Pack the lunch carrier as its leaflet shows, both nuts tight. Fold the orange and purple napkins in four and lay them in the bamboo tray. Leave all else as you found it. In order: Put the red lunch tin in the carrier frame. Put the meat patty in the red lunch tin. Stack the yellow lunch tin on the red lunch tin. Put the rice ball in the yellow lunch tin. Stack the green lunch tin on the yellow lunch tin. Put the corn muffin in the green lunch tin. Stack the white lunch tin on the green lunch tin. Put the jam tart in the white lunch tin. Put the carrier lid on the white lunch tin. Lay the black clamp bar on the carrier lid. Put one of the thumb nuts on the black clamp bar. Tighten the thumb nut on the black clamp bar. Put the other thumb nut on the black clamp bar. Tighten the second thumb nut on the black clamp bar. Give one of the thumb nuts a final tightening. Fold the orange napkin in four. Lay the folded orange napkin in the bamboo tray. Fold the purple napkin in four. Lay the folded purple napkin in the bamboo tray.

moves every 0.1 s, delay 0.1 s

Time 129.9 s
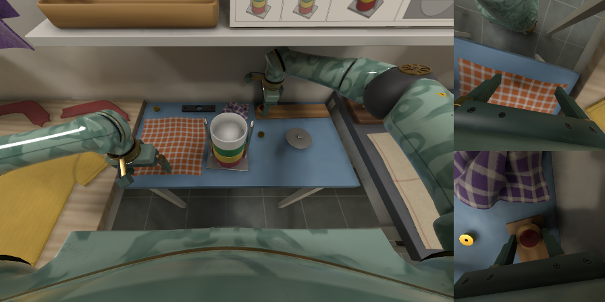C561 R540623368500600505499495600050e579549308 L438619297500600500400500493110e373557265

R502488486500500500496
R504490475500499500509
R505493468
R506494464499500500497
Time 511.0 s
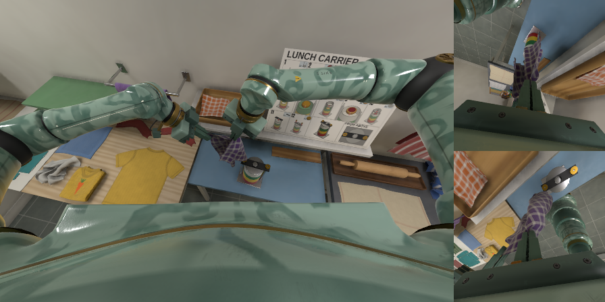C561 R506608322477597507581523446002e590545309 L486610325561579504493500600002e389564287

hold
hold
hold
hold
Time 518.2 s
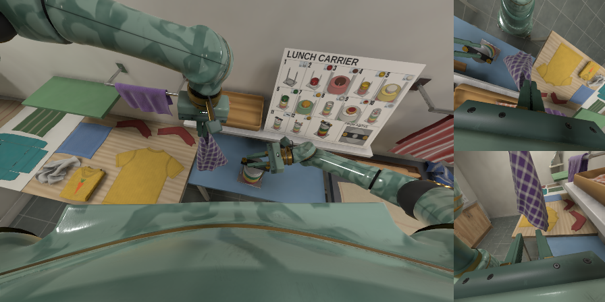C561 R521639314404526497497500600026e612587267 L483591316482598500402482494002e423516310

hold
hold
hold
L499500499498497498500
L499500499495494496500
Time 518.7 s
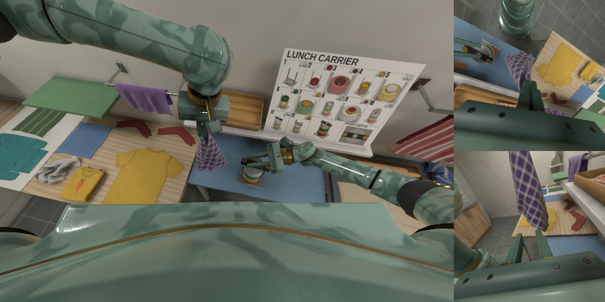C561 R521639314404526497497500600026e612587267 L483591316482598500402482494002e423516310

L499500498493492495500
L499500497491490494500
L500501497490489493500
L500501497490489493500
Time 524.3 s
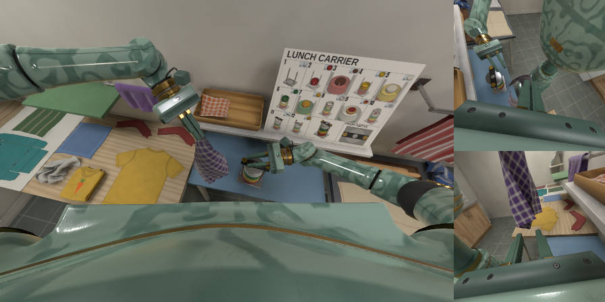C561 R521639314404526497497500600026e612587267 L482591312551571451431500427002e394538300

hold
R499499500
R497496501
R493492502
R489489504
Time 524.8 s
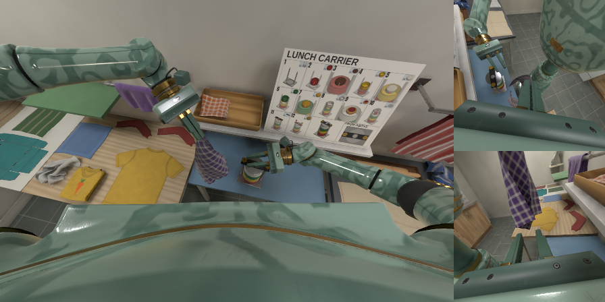C561 R520638314404526497497500600026e612587267 L482591312551571451431500427002e394538300

R486486505501500499500
R485484505
R485484506
R485484506
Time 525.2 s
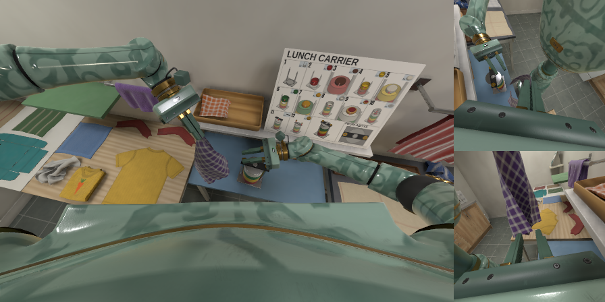C561 R514633316404527497497499600026e611586270 L482591312551571451431500427002e394538300

R485484505500500499500
R485484506
R486485506500500499500
R489488504
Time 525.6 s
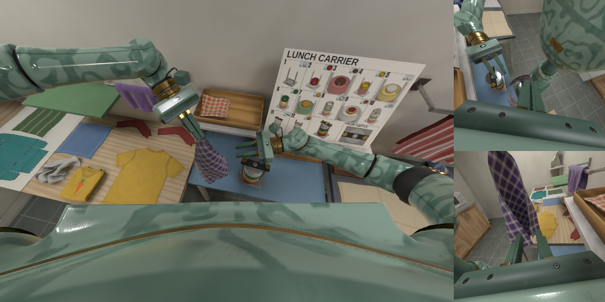C561 R508627319404528497497500600026e610584275 L482591312551571451431500427002e394538300

R492491503
R496495501
hold
hold
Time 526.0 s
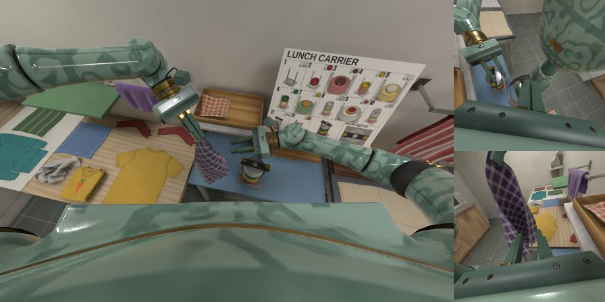C561 R504622321404529497497500600026e609583277 L482591312551571451431500427002e394538300

hold
hold
hold
hold
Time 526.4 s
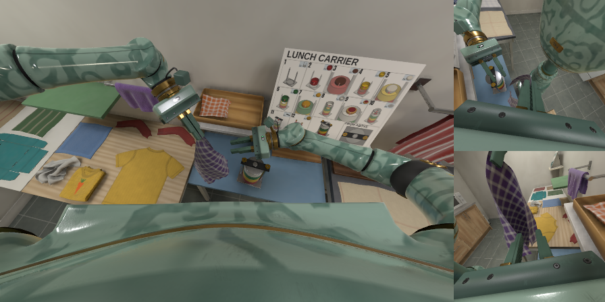C561 R504622321404529497497500600026e609583277 L482591312551571451431500427002e394538300

hold
R496501500
R492502500
R489503499
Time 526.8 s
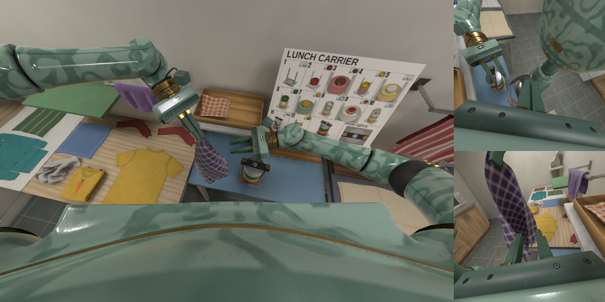C561 R503622321404529497497500600026e608583278 L482591312551571451431500427002e394538300

R486505499
R485505499
R485505499
R485505500
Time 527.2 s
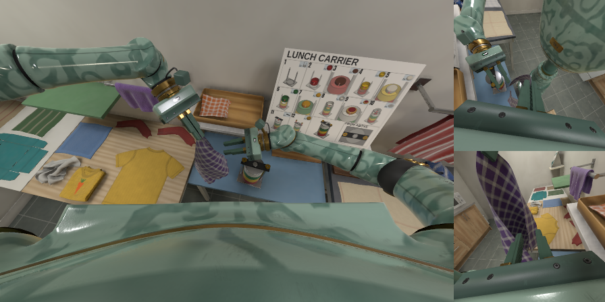C561 R497624320404529497497500600026e604585279 L482591312551571451431500427002e394538300

R485504499
R486505499500500499500
R486506499
R487507499
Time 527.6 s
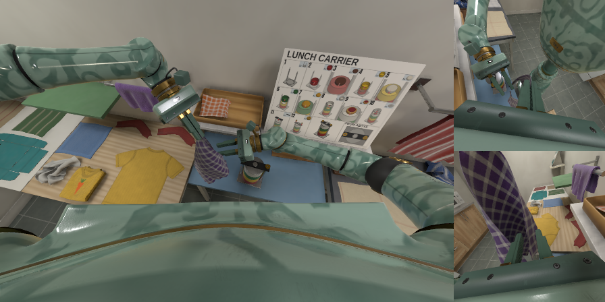C561 R490627320404529497497500600026e599588282 L482591312551571451431500427002e394538300

R489509499
R494510499
R499511499
R501511498
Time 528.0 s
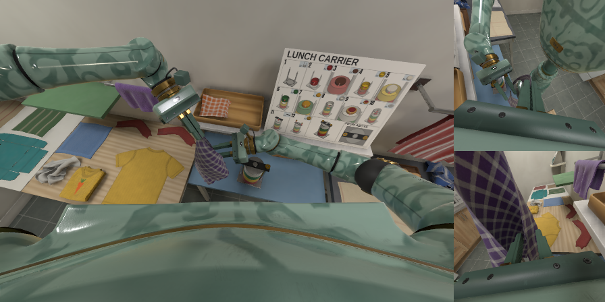C561 R486631320404529497497500600026e595590282 L482591312551571451431500427002e395538300

R503511498
R503511498499500500500
R503511499
R503510499
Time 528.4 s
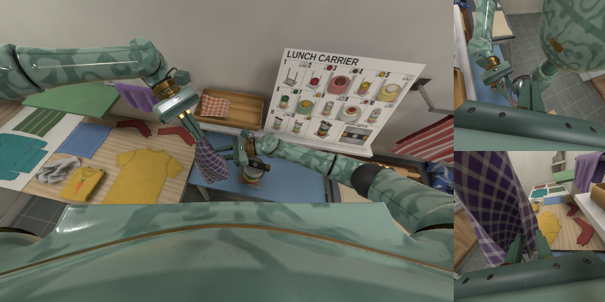C561 R487636319404529497497500600026e593592280 L482591312551571451431500427002e394538300

R504510499
R503508499
R502506499
hold
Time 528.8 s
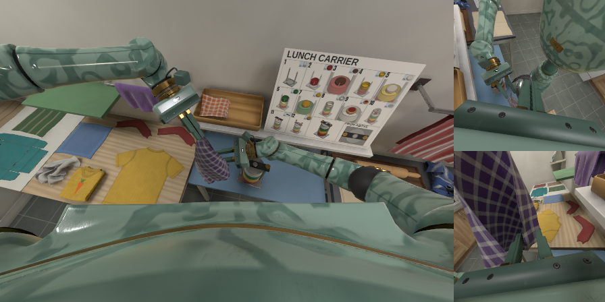C561 R489640319404529497497500600026e592594279 L482591312551571451431500427002e394538300

hold
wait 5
R500500500500500500493
hold
R500500499500500500493
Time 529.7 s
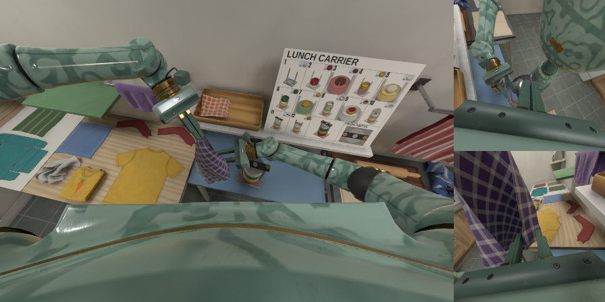C561 R489641319404529497497500600022e592594278 L482591312551571451431500427002e394538300

R500500499500500500493
R500500499500500500494
R500499500500500500495
R500499500500500500497
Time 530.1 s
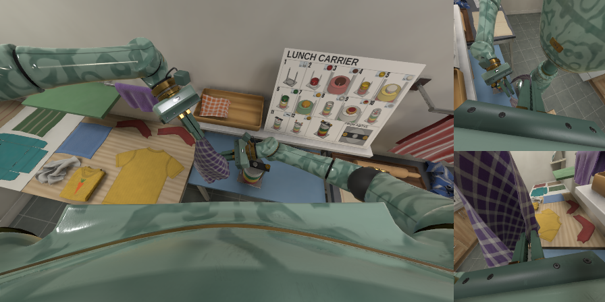C561 R489641319404529497497500600008e592595278 L482591312551571451431500427002e394538300

R500500500500500500497
R500500499
hold
hold
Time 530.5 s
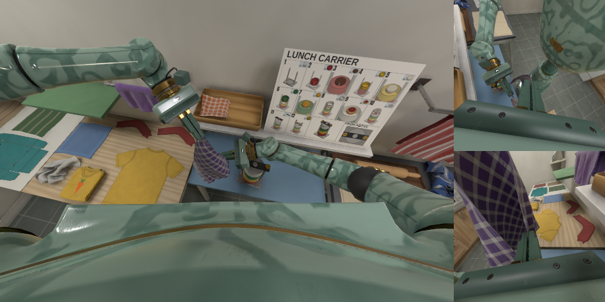C561 R489641319404529497497501600002e592595278 L482591312551571451431500427002e394538300

hold
hold
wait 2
R501498499500500498500 L497500499501503499500
R501497498500501496500 L494499499503506498500
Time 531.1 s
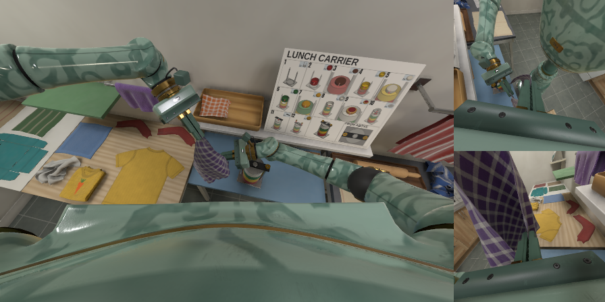C561 R489641319405530497497501600002e592595278 L482591312551571451431500428002e394538300

R501496497500501495500e509488510 L491499500505510498500
R501495496500501493500e511484513 L489499500506513497500
R502494496499501492500 L488499500506515497500
R502494496499501492500 L488500499506515497500
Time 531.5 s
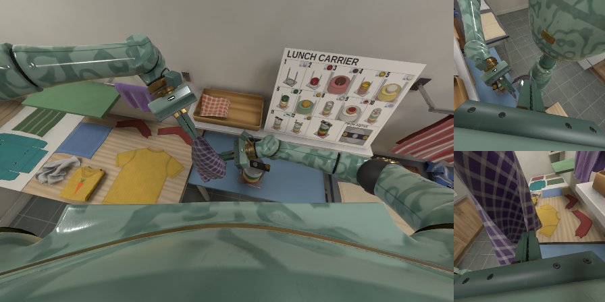C561 R489639318408539499499501600002e595590282 L478591312546572448420508441002e394538299

R501494495499501492500 L488501499506515497500
R501495495499501492500 L488501499506514497500
R501494496500501492500 L489501499506514497500
R502494496499501492500 L489502500506515497500
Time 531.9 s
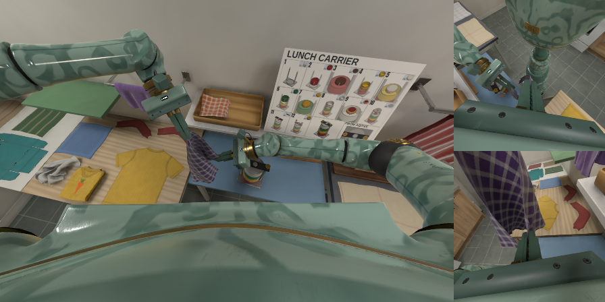C561 R490637316413549500501502600002e598580290 L472591312537575446410517461002e394538299

R502495495499501492500 L489502500506515497500
R502494495499501492500e493467523 L490502499507515497500
R502494495498501492500e495474516 L490503499507515497500
R502494495498501492500e495482511 L490503499506515497500
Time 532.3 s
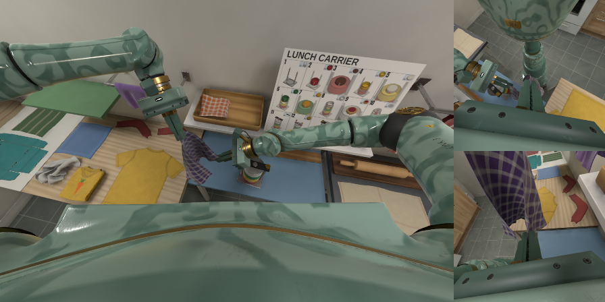C561 R491634314420559501502502600002e597566300 L468593312528579446404524485002e394538299

R502495495499502492500e498491505 L490503499506514497500
R502495496500502492500e501499500 L491503500506514497500
R502494496499502492500 L491504499506515497500
R502494496499502492500 L491504499506515497500
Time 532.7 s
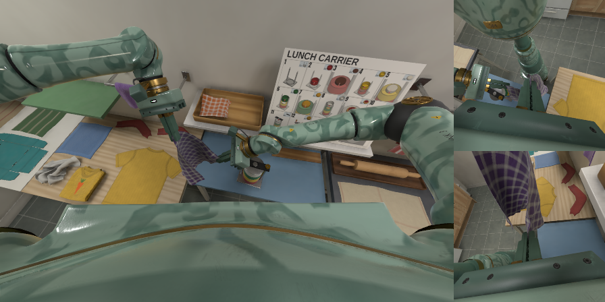C561 R492632312428569501505503600002e596561302 L463594312520583448405529509002e393539299

R501494496499501492500 L492504499506515497500
R501494495499501493500 L492505500506514497500
R501495495500501493500 L492505500506514497500
R502495496500501492500 L492505499507515497500
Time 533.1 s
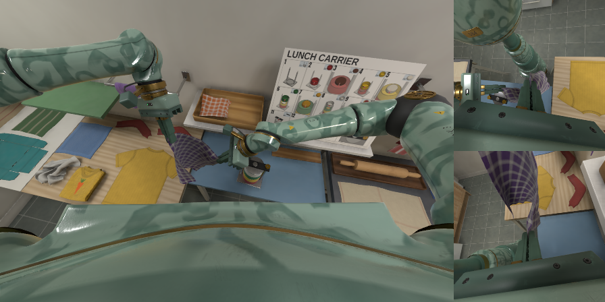C561 R493629310436577502507504600002e595559304 L460596312513587452411531533002e392541298

R502494495499501492500 L493505499507515497500
R502494495499502492500 L493505499506514497500
R502495495499502492500 L493505499506514497500
R501495496499501492500 L493506499506515497500
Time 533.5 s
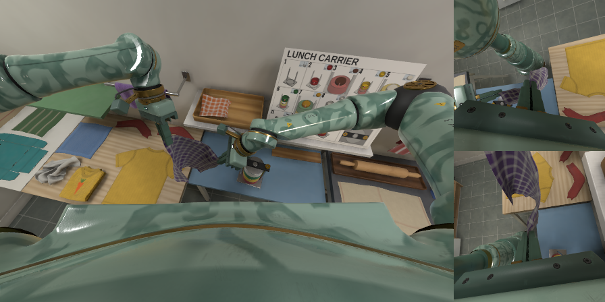C561 R494627308446584502510504599002e592556307 L456599312507591459422531555002e391542296

R501495496499501492500 L493506499506515497500
R502494495499501492500 L494506499506514497500
R502494495500501492500 L494507499506514496500e495511493
R502494495500501492500 L495507499506515496500e494513492
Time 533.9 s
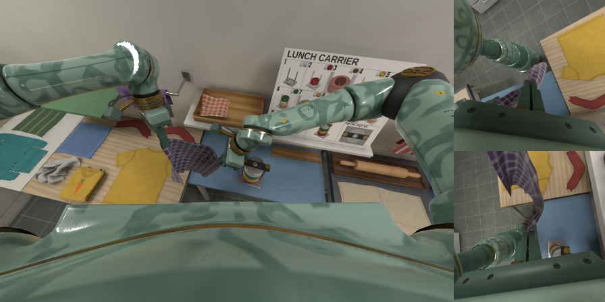C561 R495625307455589502512503599002e587551310 L454601311504594465436529571002e389545294

R502495495499502492500 L495507499507515497500e496509494
R502495495499501492500 L495507499507514497500
R502494496499501492500 L495507499506514497500
R501494495499501492500 L496507499506515497500
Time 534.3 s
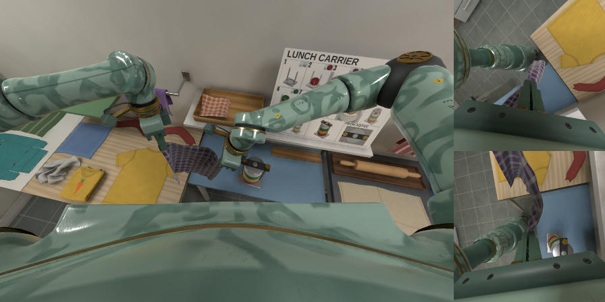C561 R495623305467594502514502599002e581546312 L451605311502597474456524586002e386550291

R501495495499501492500 L496508499506515497500
R502495496500502492500 L496509499506514497500
R502494495500502492500 L497508499506514497500
R502494495499501492500 L498508499507515497500
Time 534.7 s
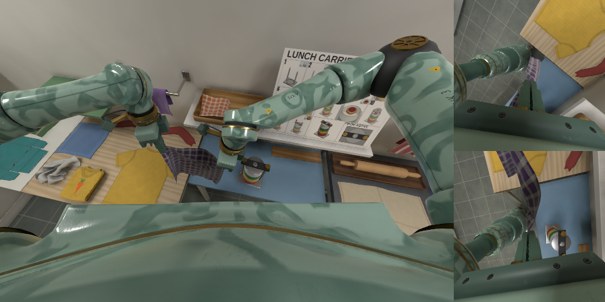C561 R496621303478598502516501599002e575541314 L449608311501599483478517596002e384553287

R502495495499501492500 L498509499507515497500
R502495495499501493500 L498510498506514496500
R502494495499501493500 L498509498506514496500
R502494496499501492500 L499509499506514497500
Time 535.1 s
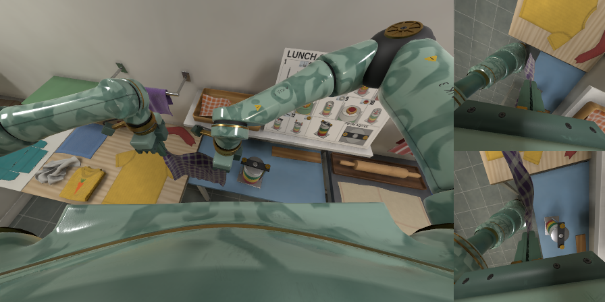C561 R497618301491600501518501598002e569537315 L448613310504600493503507600002e381557282

R501495497500501493500 L500507499505511498500
R501497497500501496500 L500505499504508498500
R501499498500501498500 L500503499
hold
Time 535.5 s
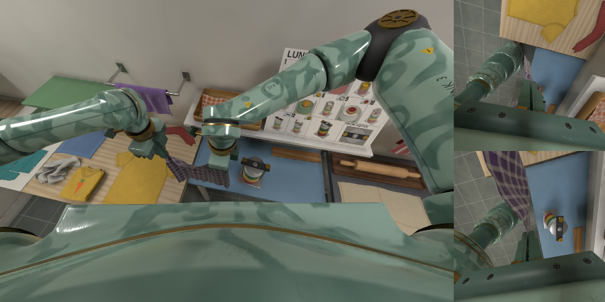C561 R498616300500600501519499598002e563534316 L448616310507600499519499598002e379560278

hold
hold
L500499500500501500500
hold
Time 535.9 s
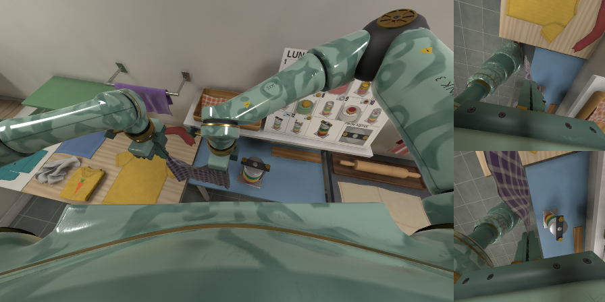C561 R498616300500600501520499598002e563534316 L448616310507600499519499598002e379560278

hold
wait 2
R500500500 L501501499
R500503500e501503500 L501504499e501505500
R500508499e500508500 L500508500e500508501
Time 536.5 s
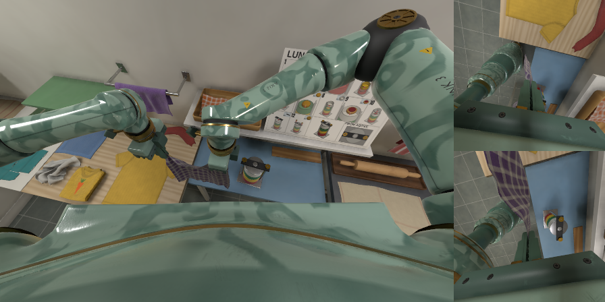C561 R498616300500600501520499598002e563534316 L448616310507600499520499598002e379560278

R500513499e500513500 L500513500e500511502
R500517500e501517500 L500517500e500515501
R500521500e500520500 L500521500e500518501
R500525500e500523501 L500525499e500521501
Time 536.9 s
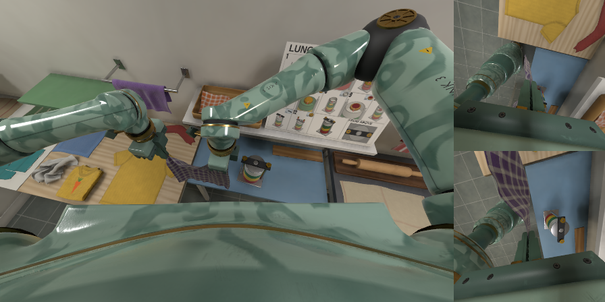C561 R498617300500600501520499598002e563534316 L448617310507600499519499598002e379560278

R500525500e500524501 L500525499e500522501
R500523500e500523501 L500523500e500521501
R501521499e501521501 L500520500e500520501
R501520499e501521501 L500520499e500519501
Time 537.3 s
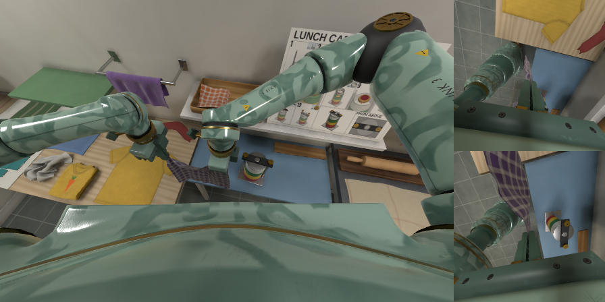C561 R498618300500600501520499598002e562536316 L448618310507600499519499598002e379561278

R500520500e500521501 L500520499e500519501
R500519500e500520501 L500519500e500519502
R500520499e500520501 L500520500e500520502
R500521499e500521501 L500521500e500521502
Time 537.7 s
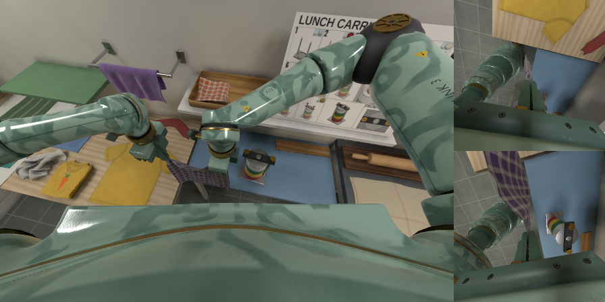C561 R498618299500600501520499598002e562535316 L448618309507600499520499598002e379559278

R500521500e500522502 L500521500e500521502
R500523500e500523502 L500523499e500522501
R500521500e500522502 L500521499e500521501
R500520500e500520502 L500520500e500520502
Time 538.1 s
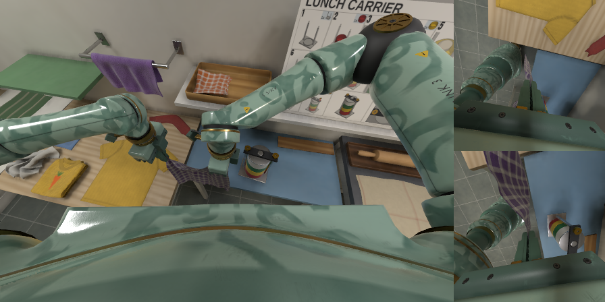C561 R498618298500600501519499598002e562535315 L448618308507600499520499598002e379559277

R500520500e500520502 L500520500e500520502
R500520499e500521502 L500519499e500520502
R500520499e500521503 L500520499e500520502
R500520500e500521503 L500520500499500500500e500520503
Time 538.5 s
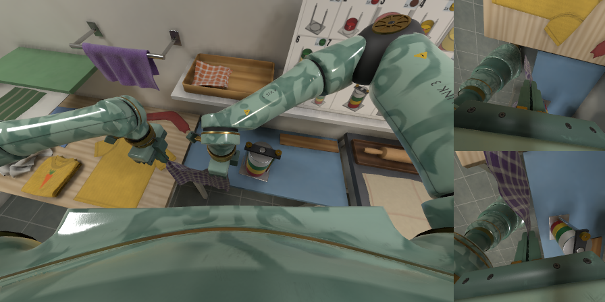C561 R498618297500600501520499598002e562535315 L448618307507600499520499598002e378559277

R500520500e500521503 L501520500e500520503
R500519500e500520503 L501519500e499519503
R500519499e500520503 L500519499e499519502
R500518499e500519503 L500518499e499518502
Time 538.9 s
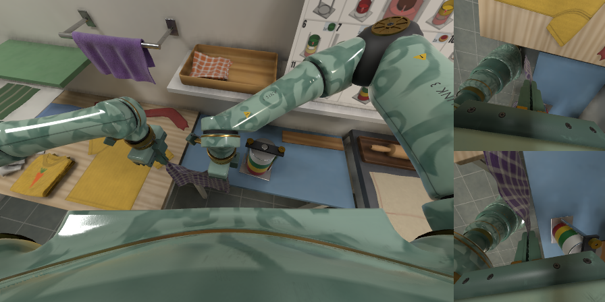C561 R498618295500600501520499598002e562535315 L448618305507600498519500598002e378558276

R500514499e500516503 L500514500501500500500e499516503
R500509500e501512503 L500509500e498512503
R501505500 L500505500
L500501500
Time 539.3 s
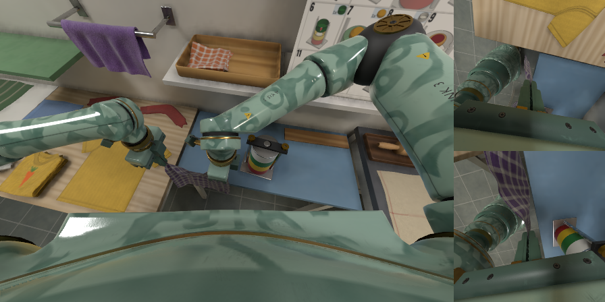C561 R498616293500600501520499598002e562535314 L448616303507600499519499598002e377557276

R500500499
hold
hold
hold
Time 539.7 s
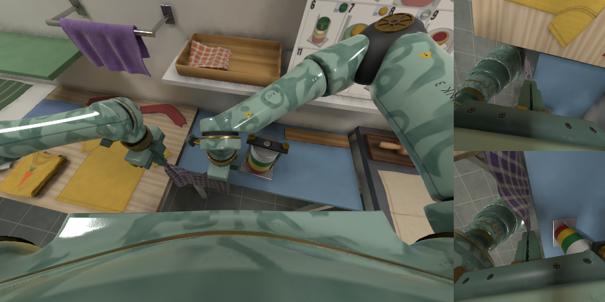C561 R498616293500600501520499598002e562535314 L448616303507600499519499598002e377557276

hold
hold
hold
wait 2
R501505500 L500505500
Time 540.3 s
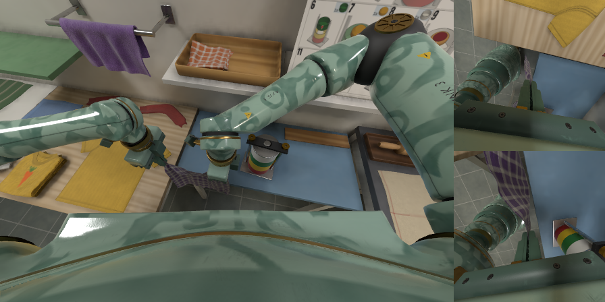C561 R498616293500600501520499598002e562535314 L448616303507600499519499598002e377557276

R502510500 L500510501
R503515500 L499515502500500501500
R503519500 L499519502
R503521501499500501500 L500521502
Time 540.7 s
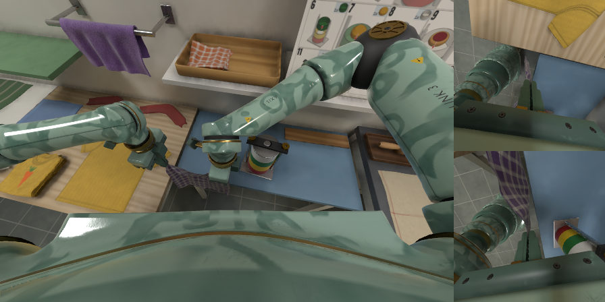C561 R499620293500600501520499598002e562537314 L448620304506600499519500598002e378559275

R503521501 L500521502
R503520501500500500500 L499519502501500501500
R502518501501500499500 L500518502
R501518501501500499500 L500517502
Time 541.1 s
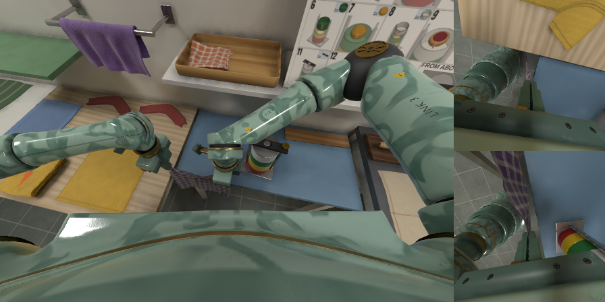C561 R500629293500600500519500598002e562544314 L448629305506600499519500598002e379564275

R500517502501500499500 L500517502
R501517502501500498500 L501517502
R501517502 L501517502
R501517501501501499500 L501517501
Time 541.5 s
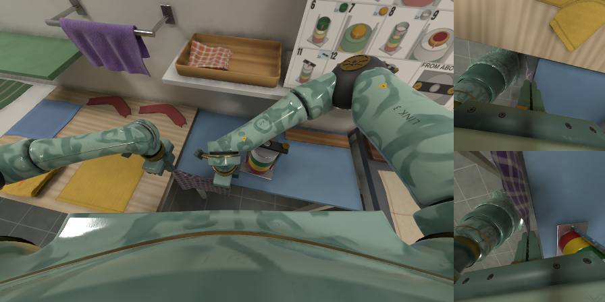C561 R500637294502600501519499598002e560548313 L448637306505600499519500598002e381568274

R500516501501501499500 L501516501
R500513501500500499500 L500513501501500500500
R501509501500500499500 L500509501
R501505500
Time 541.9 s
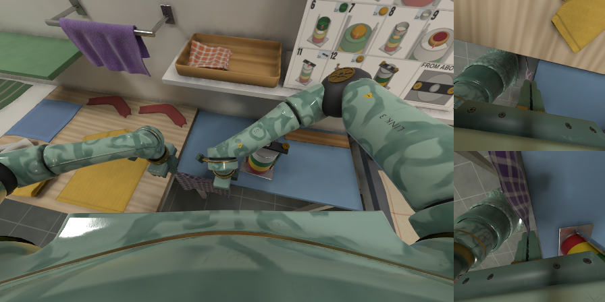C561 R500645295504600502520498598002e558553312 L448645307505600500519499598002e383571274

R500501500 L501501500
hold
hold
hold
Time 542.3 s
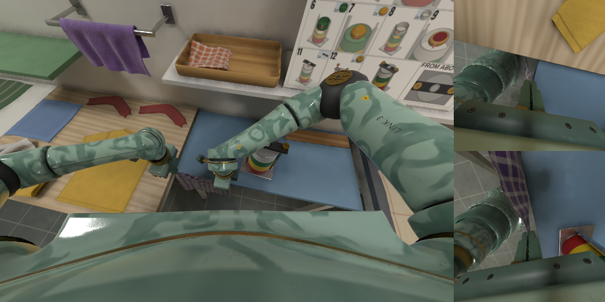C561 R500646295504600502520498598002e558554312 L448646307505600500519499598002e383572274

hold
hold
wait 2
R501502503501500499500 L500501502
R501503506 L501503506501500500500
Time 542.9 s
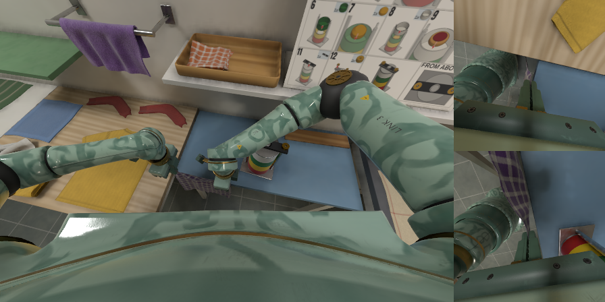C561 R500646295504600502520498598002e558554312 L448646307505600500519499598002e383572274

R502505509501500498500 L501505510503500499500
R503507512502500497500 L501506513504500499500
R503507513502500497500 L502506514503500499500
R503506513502500497500 L502506513503501500500
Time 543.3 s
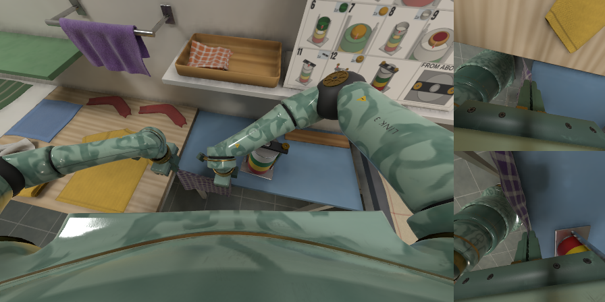C561 R501648299508600504519495598002e556554312 L448648311506600504519495598002e384573274

R503505514502500497500 L502506514504500500500
R503504514502500497500 L503505514504500499500
R502503514503500497500 L503503514504500499500
R502502514503500497500 L502502514504500500500
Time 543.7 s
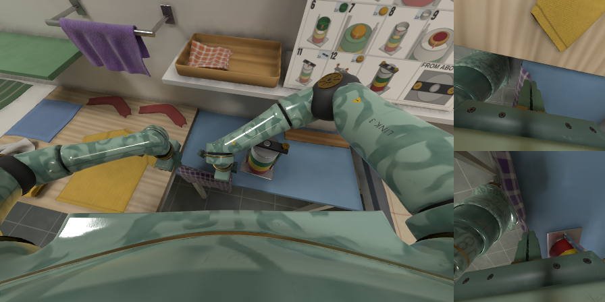C561 R503651305512599506519492598002e554555311 L449651318507599508519491598002e387575276

R503501514503500497500 L502501514504500500500
R503500514503500497500 L503500515504500499500
R503500514504500497500 L503499515504500499500
R503500514504500497500 L503499514504500500500
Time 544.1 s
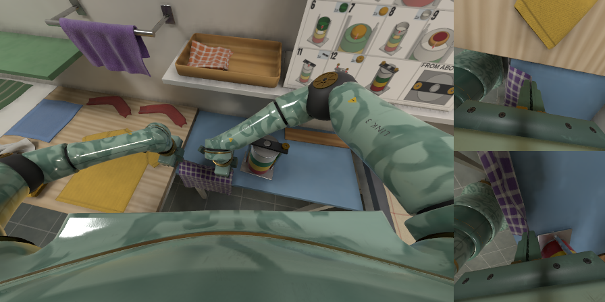C561 R504652312517598510518486597002e552554311 L450652324507599514519485597002e389576277

R503499514503500497500 L503499514504500500500
R503499515503500497500 L503500514504500500500
R503499514503500497500 L503499514504500500500
R503499514503499497500 L503499515504499500500
